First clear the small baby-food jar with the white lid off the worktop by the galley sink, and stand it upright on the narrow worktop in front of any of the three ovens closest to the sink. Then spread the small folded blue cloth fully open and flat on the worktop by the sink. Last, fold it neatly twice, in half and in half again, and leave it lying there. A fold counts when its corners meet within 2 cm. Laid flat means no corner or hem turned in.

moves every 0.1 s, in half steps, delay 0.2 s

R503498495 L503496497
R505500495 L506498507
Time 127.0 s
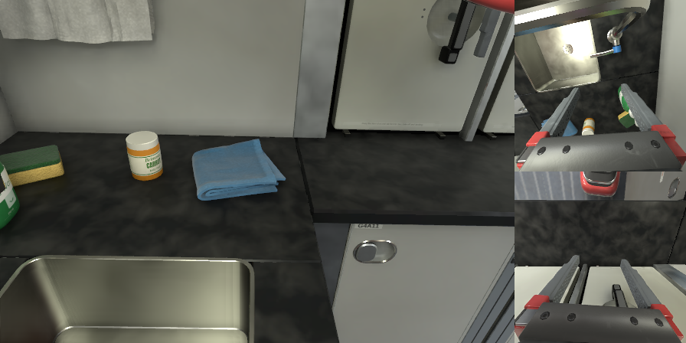C532 R602531389500600500400500509080e626469346 L429537316500600500400500509080e478473307

R508504492 L510498522502500499500
R515512486 L521498554504500501500
R523520477 L530498589507500502500
R529528469 L543502619509496504500
R536534465 L552508637511490503500
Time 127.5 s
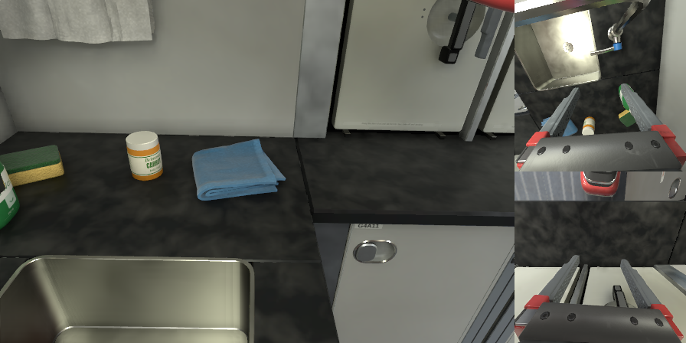C532 R603532388500600500400500509080e628471346 L431538320500600501400500509080e479473310

R535536461 L559520641513482503500
R535538460 L565532640515472500500e550542569
R530530465e529516484 L570542634518464499500e557558565
R528522474 L573550631520458499500
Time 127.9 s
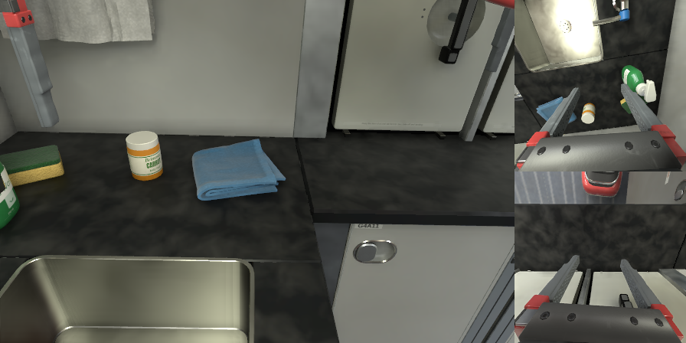C532 R607537384500600500400500509080e635476342 L438539339499600506400498504080e486475320

R524512483 L576552628523456500500
R525506491 L576552627526456503500
R522500498 L568546612524460504500
R518498499 L555534589520468505500
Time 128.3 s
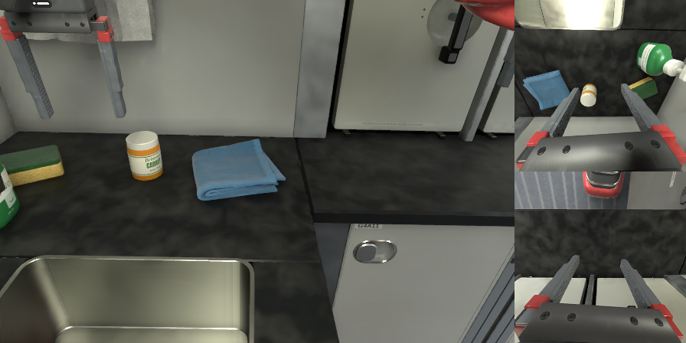C532 R611541380500600500400500509080e639478340 L449548362497599516402500481080e496483328

Re501500504 L537520558514478505500e543546521
L521510532
hold
hold
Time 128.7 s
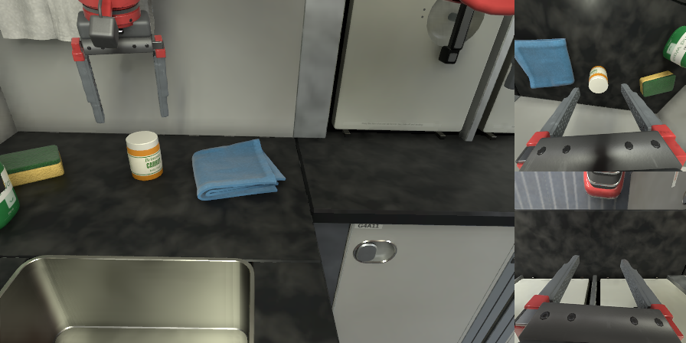C532 R613541380500600500400500509080e640478340 L456553373492597524406500467080e505489331

hold
hold
hold
hold
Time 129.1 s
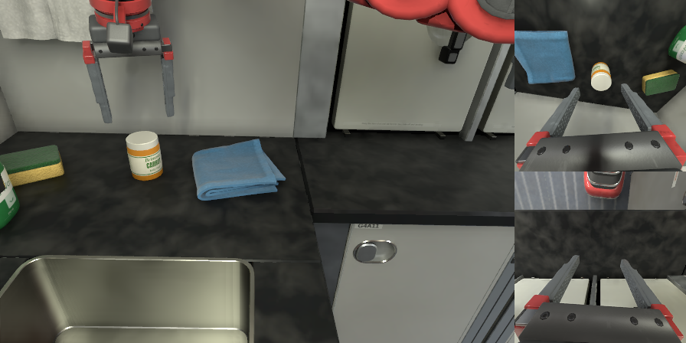C532 R613541380500600500400500509080e640478340 L456553374491597524406500466080e505491331

L503496495
R503496495 L502494493
L504494493
R505496495
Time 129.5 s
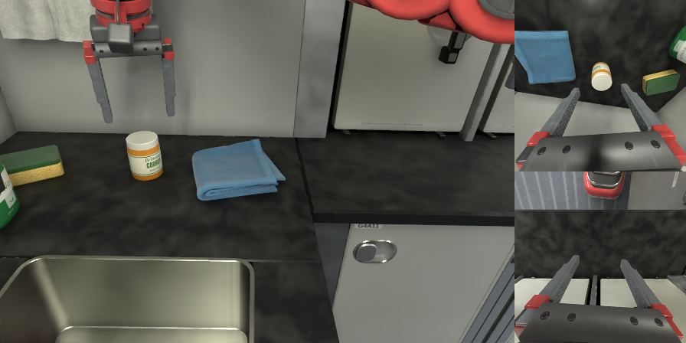C532 R613540380500600500400500509080e640478340 L456553374491597524406500466080e505490331

hold
hold
hold
L500510500496500499500
L499522504493500498500
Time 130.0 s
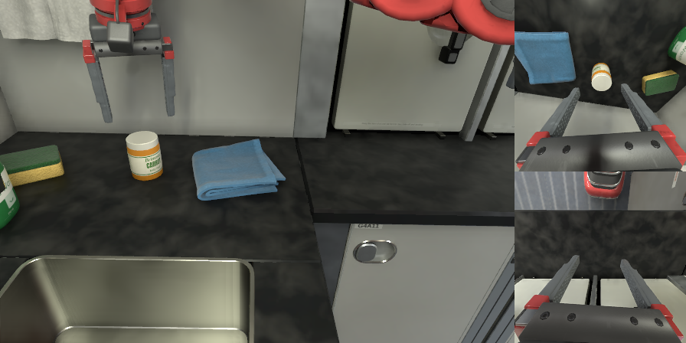C532 R613540380500600500400500509080e641478339 L457553373491597524406500466080e505491331

L496542509489500497500
L494556514489500497500
L492566517491500498500
L493572519
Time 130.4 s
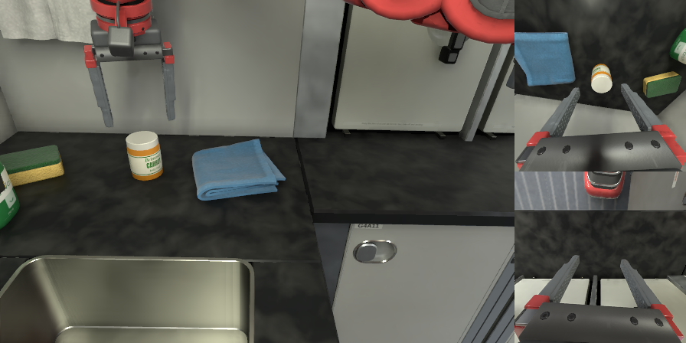C532 R613540380500600500400500509080e641478339 L456558375493598520406500466080e503492334

L494574516502500501500
L494572516509500504500
L492564515514500505500
L495554512514500505500
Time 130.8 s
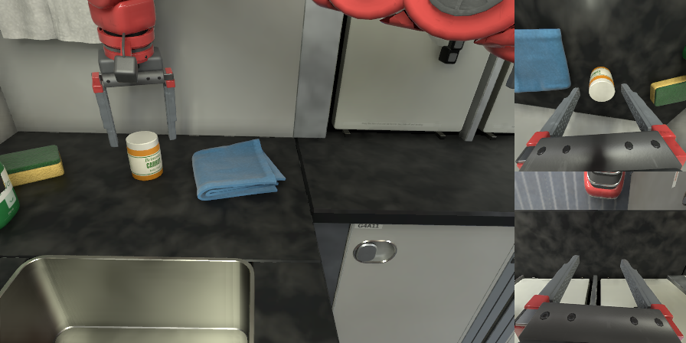C532 R613540380500600500400500509080e641478339 L455568378493598518406500467080e500496336

L496534507
hold
L502506499504500501500
L504500499
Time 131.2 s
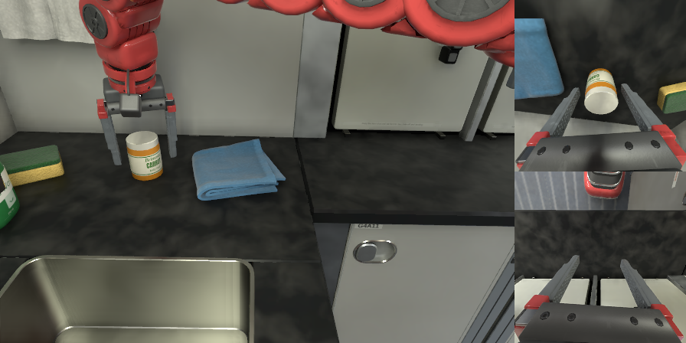C532 R613540380500600500400500509080e641478339 L454576380491597524406500466080e500499335

hold
hold
L501496498501500502460
L503496497501500502460
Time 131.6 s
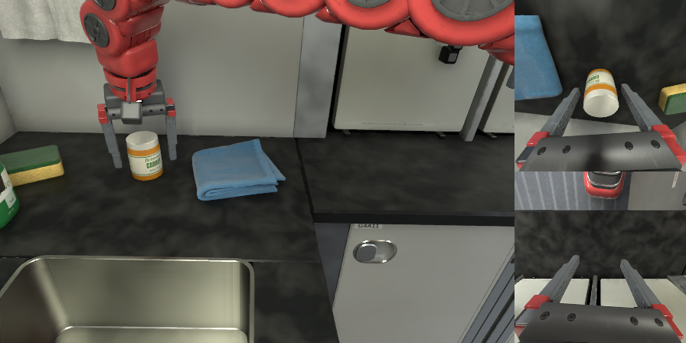C532 R614540380500600500400500509080e641478339 L454576380492596525406500467080e500499335

L503496497500500500460
L503496495500500500460
L501496496500500500490
L501496496500500500490
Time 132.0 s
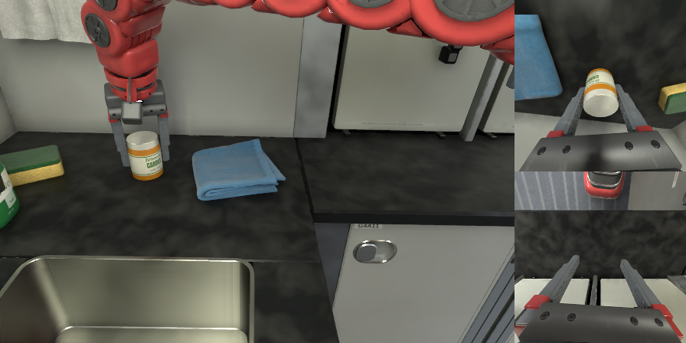C532 R614540380500600500400500509080e641478339 L454576380491596525406500467052e500499335

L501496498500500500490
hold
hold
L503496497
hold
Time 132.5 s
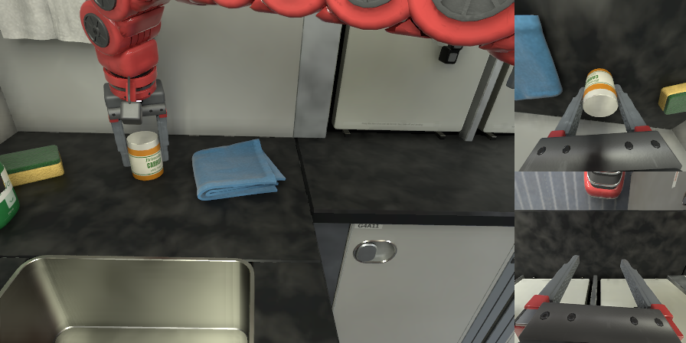C532 R613540380500600500400500509080e641478339 L454576380491596525406500467052e500499335

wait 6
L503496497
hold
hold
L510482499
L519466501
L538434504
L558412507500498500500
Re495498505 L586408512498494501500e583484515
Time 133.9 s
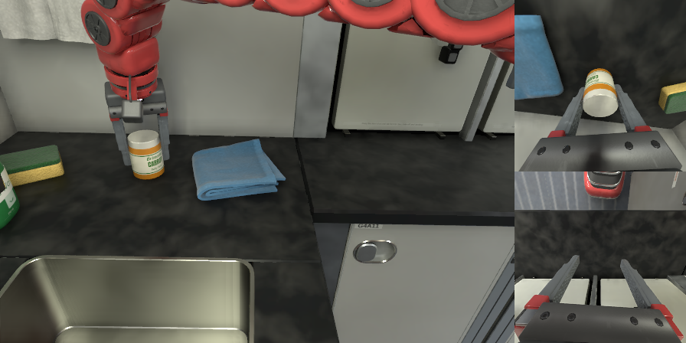C532 R613540380500600500400500509080e641478339 L455573380491596525406500467053e502497335

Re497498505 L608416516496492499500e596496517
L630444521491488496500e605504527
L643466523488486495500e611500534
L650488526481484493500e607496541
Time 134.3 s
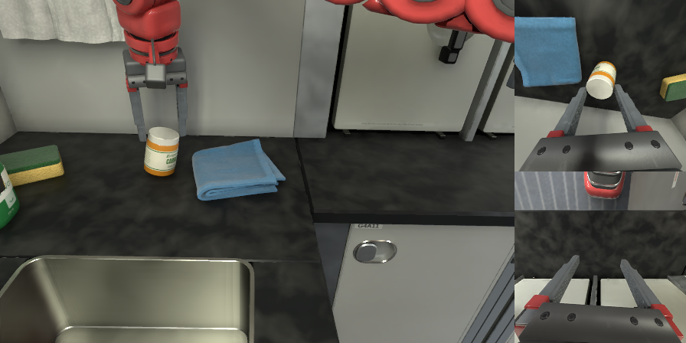C532 R614540380500600500400500509080e641478340 L466562382491596525407500464054e515495336

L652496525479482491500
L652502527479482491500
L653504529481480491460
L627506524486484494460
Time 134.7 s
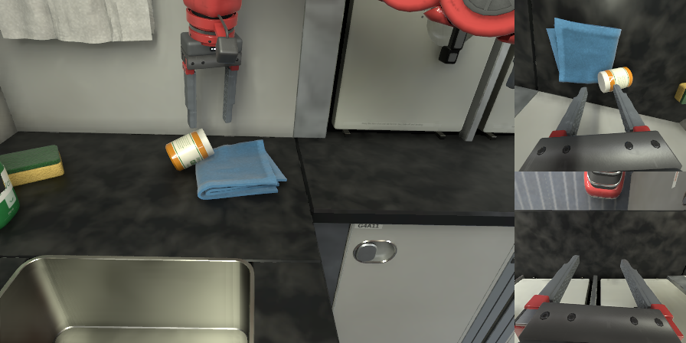C532 R614540380500600500400500509080e641479340 L487560386492598516410500457042e531495341

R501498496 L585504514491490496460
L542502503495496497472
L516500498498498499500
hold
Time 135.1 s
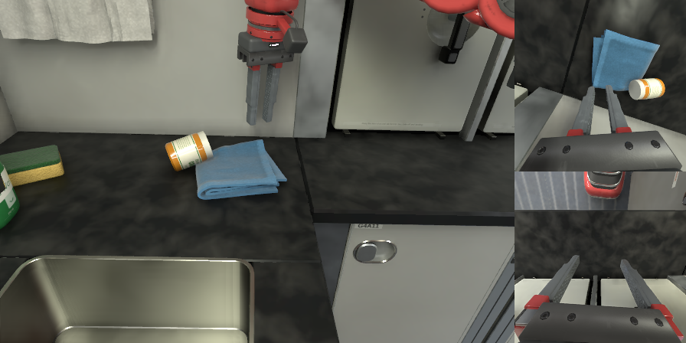C532 R614540380500600500400500509080e641479339 L505561389494599508413499450006e541495345

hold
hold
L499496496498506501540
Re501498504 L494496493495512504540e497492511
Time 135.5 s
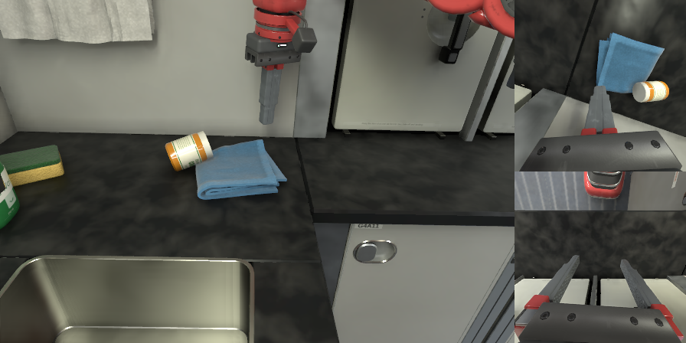C532 R614540380500600500400500509080e641479339 L506561389494600508414499449000e541495345

Re501498504 L485494492491524506540e495484518
L477494490488536508540e491482521
L472492489484544511540e490480525
Re499500504 L468490488482548511540e488480524
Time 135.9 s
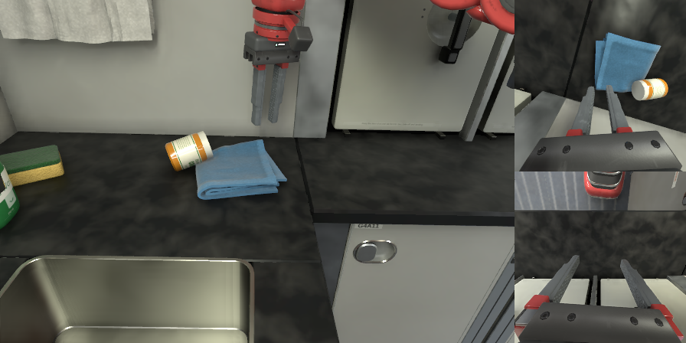C532 R614540380500600500400500509080e641479339 L505561389493600505410496458036e541494347

Re499502504 L466486489483550513529e488482524
L465490487480550512500
L465490487481550513500
L463492487480548512500
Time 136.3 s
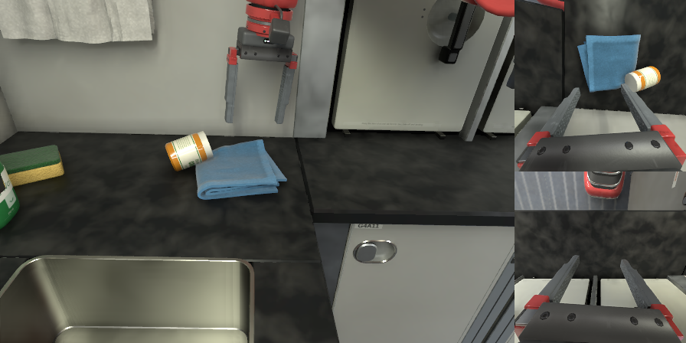C532 R614540380500600500400500509080e641479339 L500560388488599498402488482080e539491350

L466492489480548512500e495498518
Re499496502 L466492489478548512500e493494521
L468492488476548513500
L465492487476548513500
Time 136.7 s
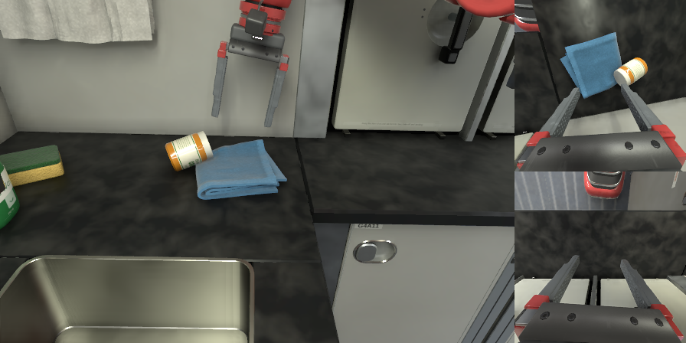C532 R613540380500600500400500509080e641478339 L494559386481598492402481508080e538491352

L466492491475548513500
L466492491475546513500
L467494492475546513500
L466494491473546514500
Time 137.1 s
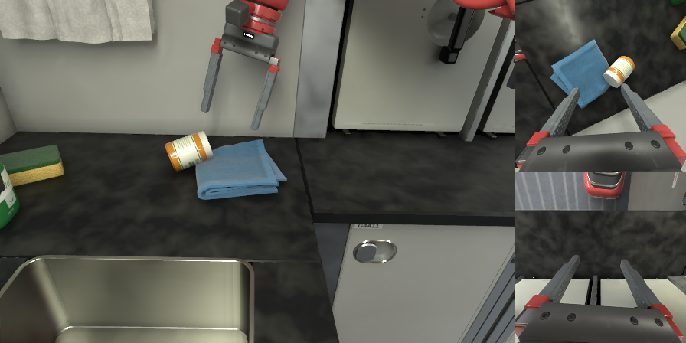C532 R614540380500600500400500509080e641478339 L489558385471595485409478534080e538492355

L466494491473546514500
L468494490471544514500
L469494492471544514500
L469496492469542515500
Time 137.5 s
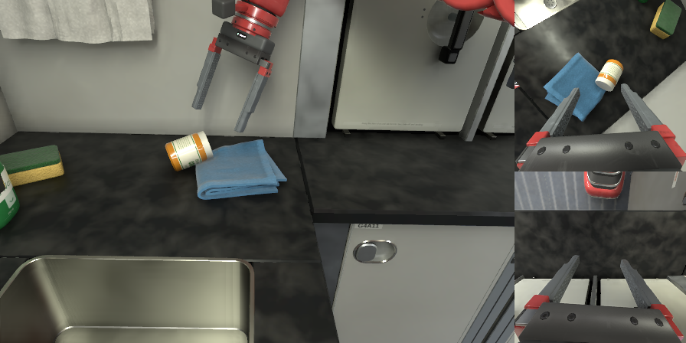C532 R614540380500600500400500509080e641478339 L484558384461590480421478557080e539493357

L469496492469542515500
L467496494469542515500
L467496494469542515500
L469496492469542515500
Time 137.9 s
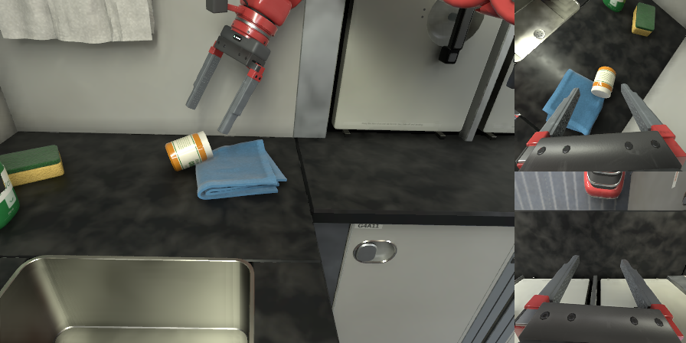C532 R614540380500600500400500509080e641478339 L479558384450583476437484576080e540494358

L471498493467540515500
Re497498505 L472496497469540515500e518532505
Re495498505 L476496496473532514500e515542502
L480498495480526510500e516542500
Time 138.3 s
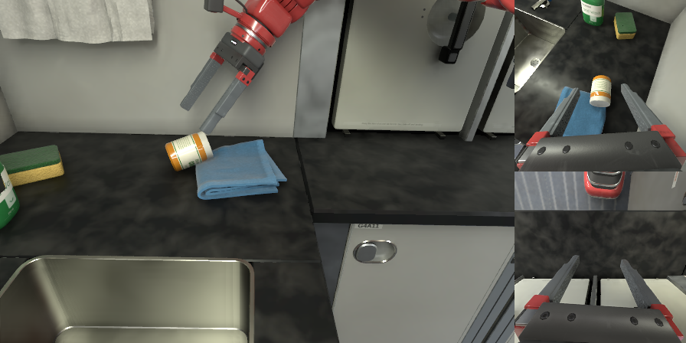C532 R614540380500600500400500509080e641478339 L474558383439575475455493589080e542495359

L489498497488516508500
hold
hold
L501496496
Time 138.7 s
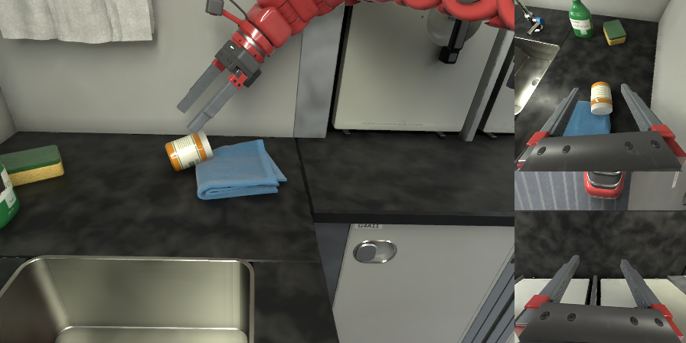C532 R614540380500600500400500509080e641478339 L471558383433570475465500594080e544500359

hold
hold
L501510496
L501526496
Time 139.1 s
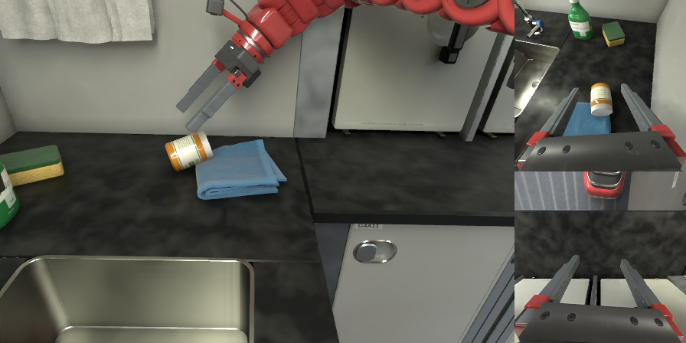C532 R614540380500600500400500509080e641478339 L471558383433570475465500594080e544501359

L498546494
L498562492
L495572491
L495574491
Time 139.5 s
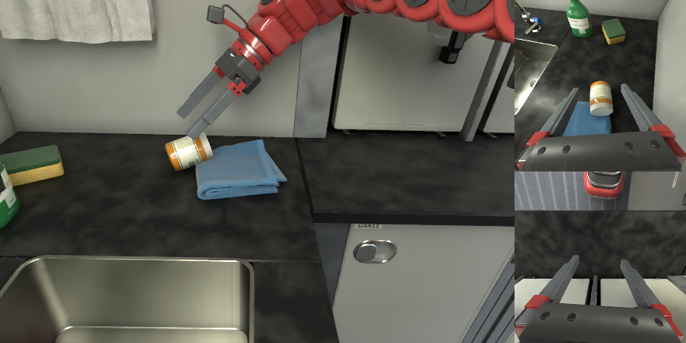C532 R614540380500600500400500509080e641478339 L471565383432569475465500594080e544505359

L498568492
L500558492
L500540494
hold
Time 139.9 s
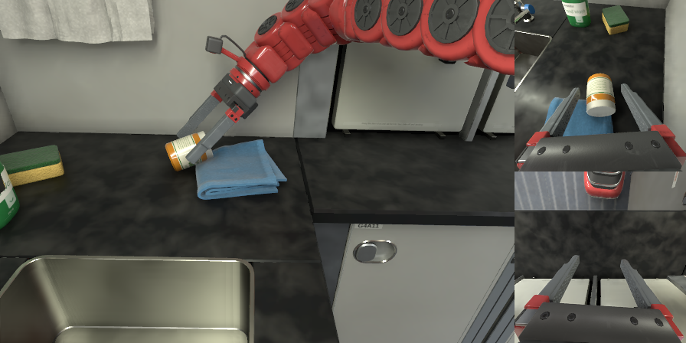C532 R614540380500600500400500509080e641478339 L470574382432569475465500594080e542513358

hold
hold
hold
L503496495
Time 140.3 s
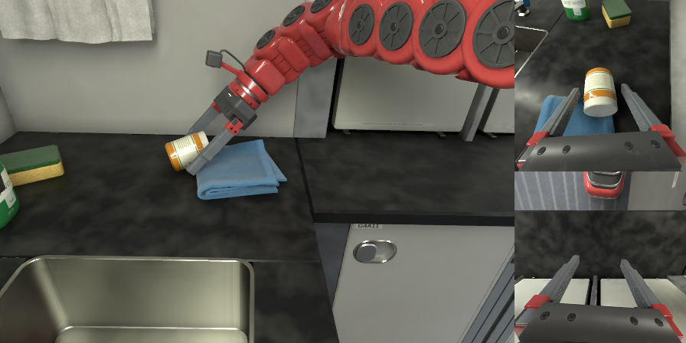C532 R614540380500600500400500509080e641478339 L470577383433570475465500594080e541515358

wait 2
L503496495500500500460
L501496496500500500460
L501496496500500500460
hold
L503496495500500500460
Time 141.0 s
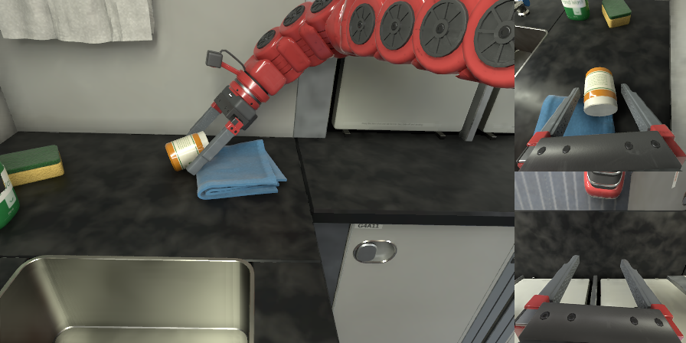C532 R614540380500600500400500509080e641478339 L470577382433570475465500594057e541515358

L503496495500500500460
L503496495500500500490
L503496495500500500490
L503496495500500500490
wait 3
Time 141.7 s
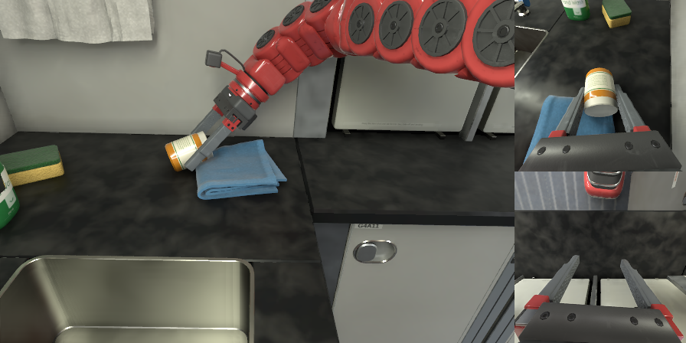C532 R614540380500600500400500509080e641478339 L470577382433570475465500594051e541515358

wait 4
L500496494
hold
hold
hold
L503480495
L503460495
L508430498502502499500e515448502
L519408501503502495500e519426503
Re501498504 L550408507506506484500e529406498
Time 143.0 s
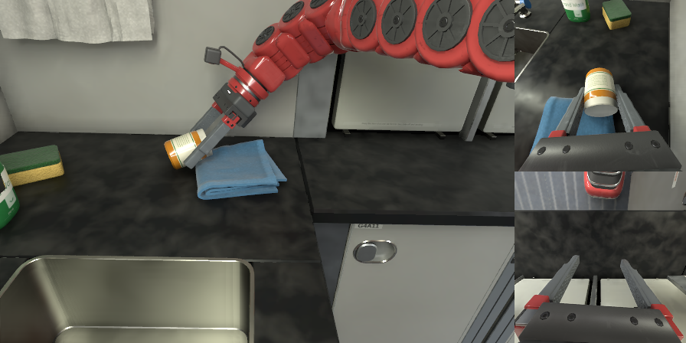C532 R613540380500600500400500509080e641478339 L470573382433570475466500594051e542511358

L580426513507510471500e535410492
L608448523510514460500e539422490
L623468525510516454500e539446485
L630476527512518451500e535464484
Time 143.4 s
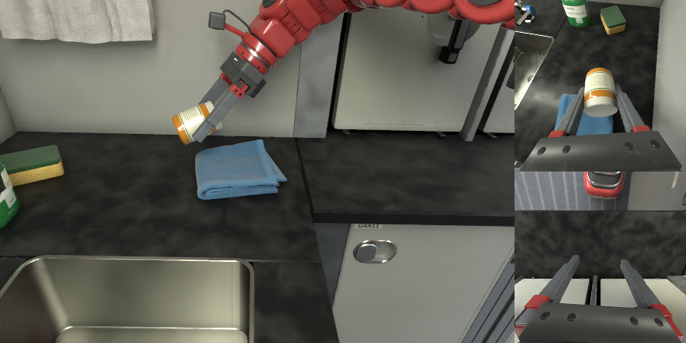C532 R614540380500600500400500509080e641479339 L481561385442580481470501596051e547498357

L630482529511518449500
L632486528511518449500
L634486528511518449500
L635488525511518447500
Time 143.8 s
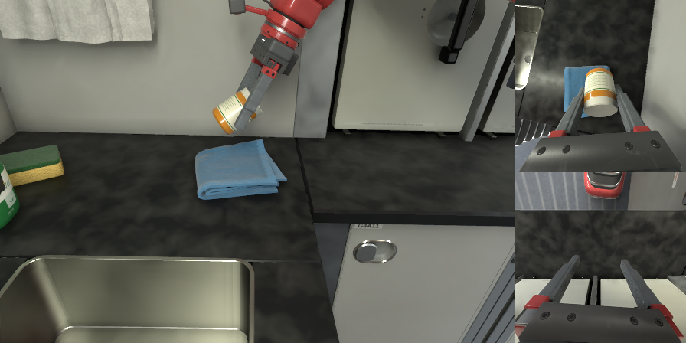C532 R614540380500600500400500509080e641478339 L499559389463592490479502598051e551491354

L639492522511518447500
L638496519509516448500
L639500514508516446500e508534498
Re496508507 L640508512506516447500e509552502
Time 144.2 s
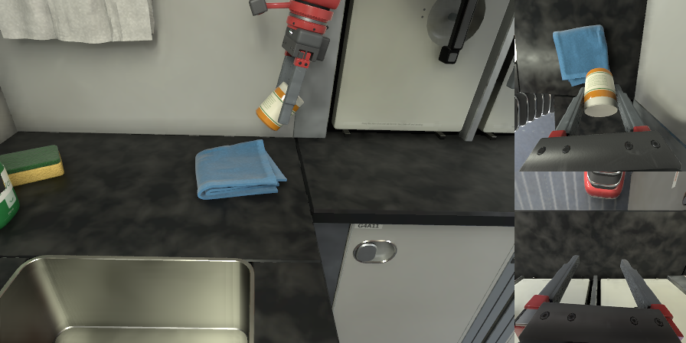C532 R614540380500600500400500509080e641478339 L517559392484599496488502599051e552481351

L639512510504518447500e503550503
L643516509502520448500e494534508
L642518505502518446500
L641520501502516446500e486518508
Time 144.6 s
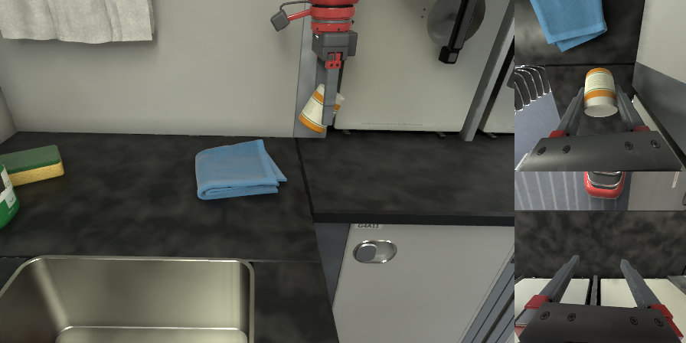C532 R614540380500600500400500509080e641479339 L537561394510599499496502600051e553487351

L639520500502516446500e486518508
Re499500504 L629526500501514450500e481524515
L612534501501512456500e484532517
L582546498501508466500e485548514
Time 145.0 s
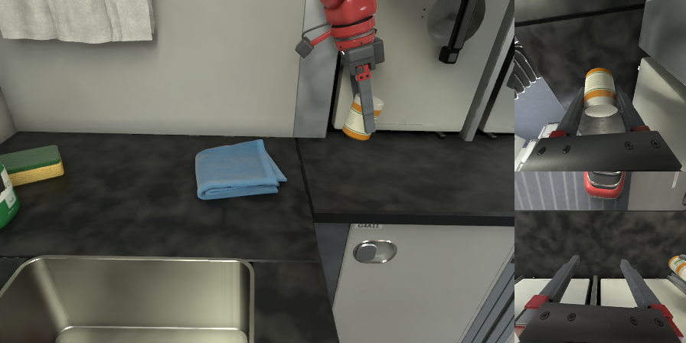C532 R614540380500600500400500509080e641478339 L557564394536593497505501600051e552489351

L551552498501506479500
L524554498
L512548497
L505532496501500498500
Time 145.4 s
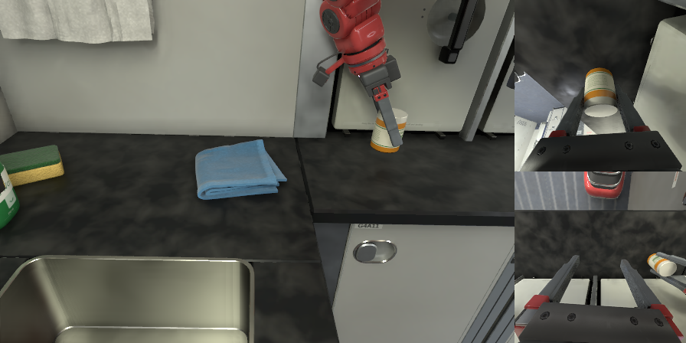C532 R614540380500600500400500509080e641478339 L568573395549587495509501600051e550496353

hold
hold
hold
hold
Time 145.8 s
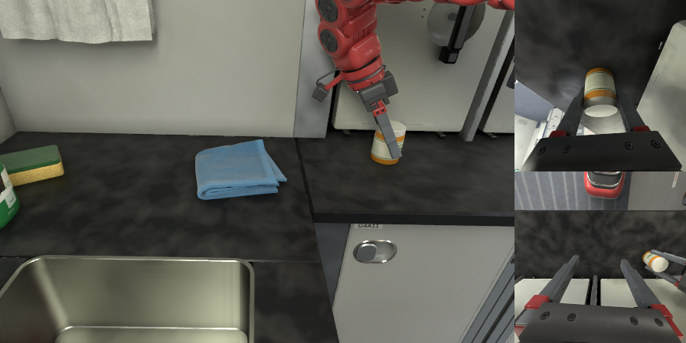C532 R614540380500600500400500509080e641478339 L568576395550587495509500600051e550498353

L501500496500500500529
hold
hold
hold
hold
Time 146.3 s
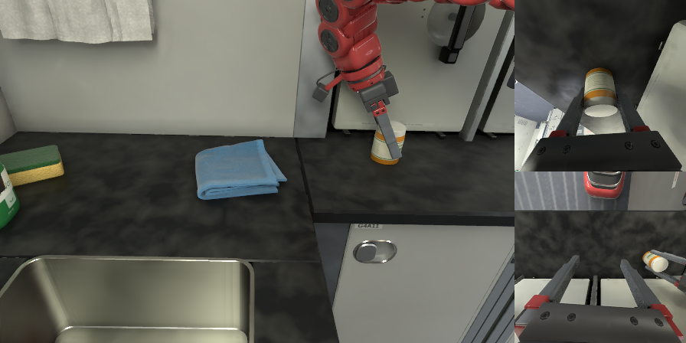C532 R614540380500600500400500509080e641478339 L568576394550587495509500600065e550498353

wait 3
L497490497
L489476499
L475454499
L459428501500498500500
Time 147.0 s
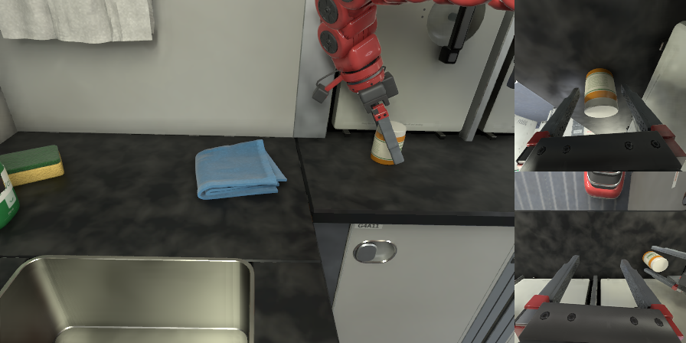C532 R614540380500600500400500509080e641478339 L568576394550587495509500600080e550498353

L444416501497492505500
L434422499492480510500
L431438496486468518500
L432458494483460521500
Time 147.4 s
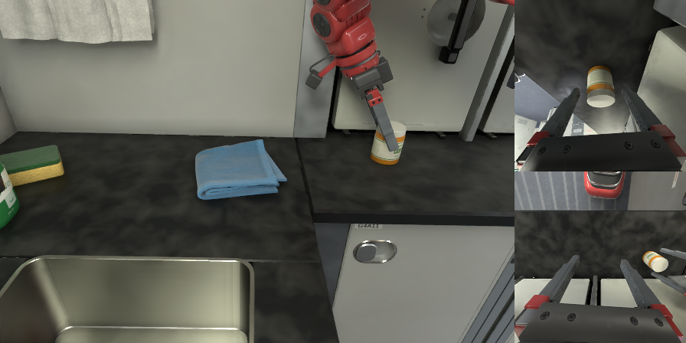C532 R614540380500600500400500509080e641478339 L562567395549587496508500600080e546493353

L438472492482458524500
L440480493482456524500
Re501498504 L442484491483456523500e501476504
L441486489483454523500e501472502
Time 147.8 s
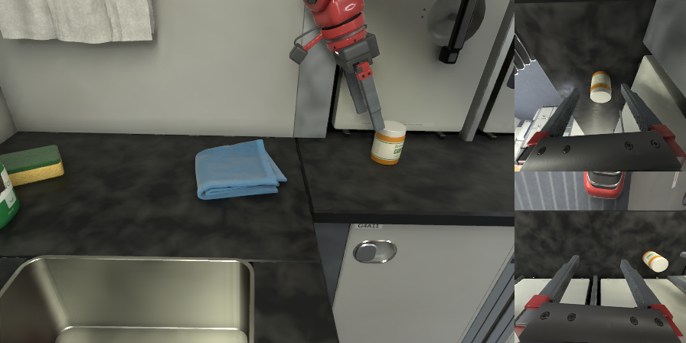C532 R614540380500600500400500509080e641478339 L551560395539592497485509598080e545490352

L441486489485454523500
L442488487485454521500
L442490485485452521500
L441490483486450518500
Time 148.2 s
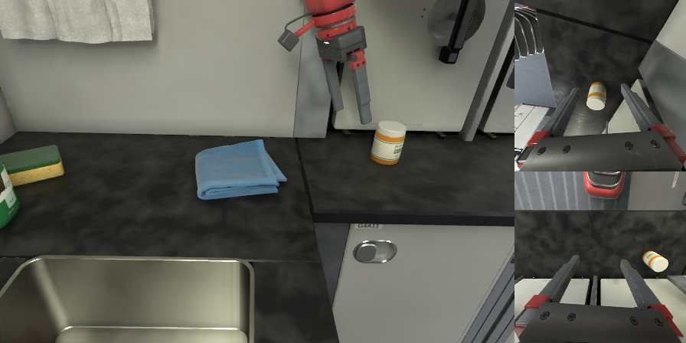C532 R614540380500600500400500509080e641478339 L543558394530595498464513593080e545487351

L441490483488450518500
L443490482490450515500
L445492480492450515500
L445494480493448512500
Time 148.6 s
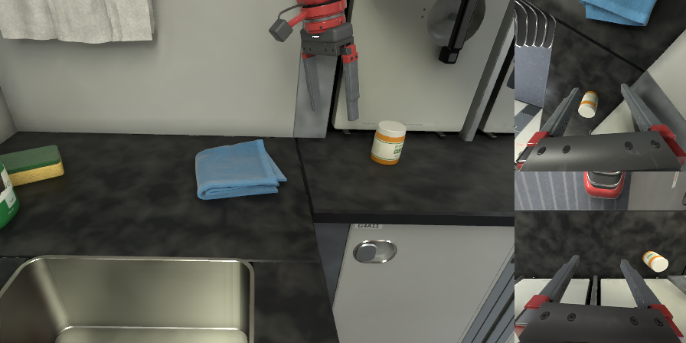C532 R614540380500600500400500509080e641478339 L534557392522598498441515580080e545487351

L446494477495448512500
L446494477494448510500
L446494477496448509500
L446496477496446509500
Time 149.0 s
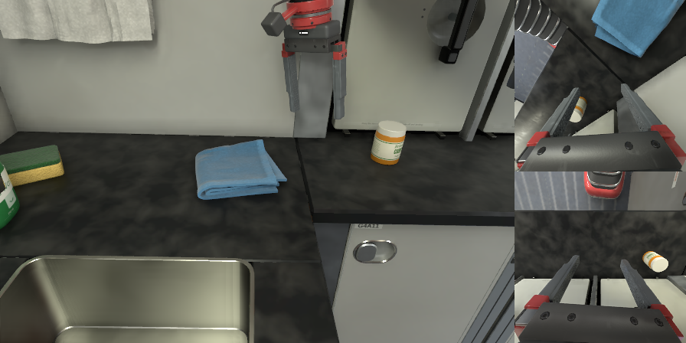C532 R614540380500600500400500509080e641478339 L525557389515599499420513558080e543488349

L446496475496446509500
L446496475496446509500
L448494475496448509500
L446496475496448509500
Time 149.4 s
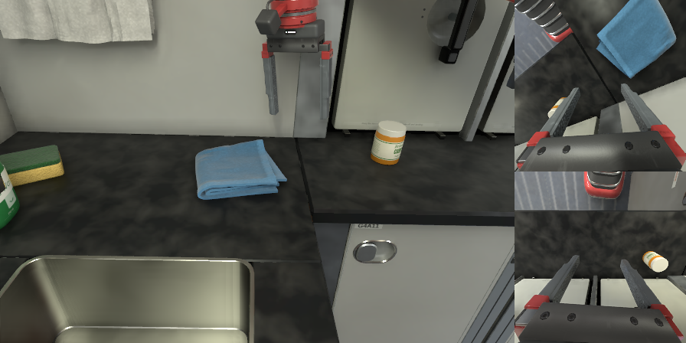C532 R614540380500600500400500509080e641478339 L518556386511599500408510537080e540488347

L446496475496448509500
L446496475496448509500
L448496475496448509500
L448496475496448509500
